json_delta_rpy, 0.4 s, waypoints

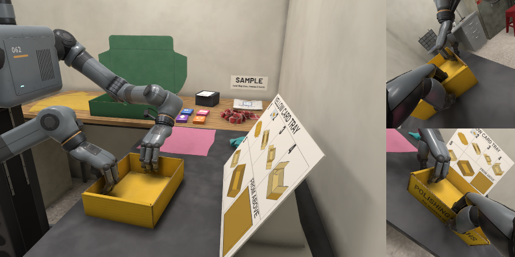R 459 -222 31, 0 1 -100, 100 1 0, 0, tips 17 42 124, 24 56 124, 6 55 124, -13 54 120. L 549 -91 30, -3 -16 -99, 15 98 -16, 8, tips 17 -38 121, 25 -63 125, 6 -63 123, -14 -63 120. Base. Camera 803 -809 444, -15 92 -35, 99 16 1

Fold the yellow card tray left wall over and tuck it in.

{"right": {"position": {"x": -1.8, "y": -4.7, "z": -8.1}, "rotation": {"roll": -0.3, "pitch": 0.9, "yaw": -0.2}, "thumb": {"thumb_x": 2.4, "thumb_y": 23.5, "thumb_z": -10.5}, "index": {"index_x": -1.0, "index_y": -17.8, "index_z": -7.9}, "middle": {"middle_x": 0.0, "middle_y": -7.8, "middle_z": -3.3}, "ring": {"ring_x": -0.4, "ring_y": -1.4, "ring_z": -0.5}}, "left": {"position": {"x": 4.5, "y": 4.8, "z": -1.5}, "rotation": {"roll": 0.6, "pitch": -0.1, "yaw": 0.6}, "grip": 0.00, "thumb": {"thumb_x": 1.1, "thumb_y": -10.5, "thumb_z": -3.6}, "index": {"index_x": -1.0, "index_y": 18.1, "index_z": -6.8}, "middle": {"middle_x": 0.0, "middle_y": 8.8, "middle_z": -3.6}, "ring": {"ring_x": -0.1, "ring_y": 3.0, "ring_z": -0.8}}}
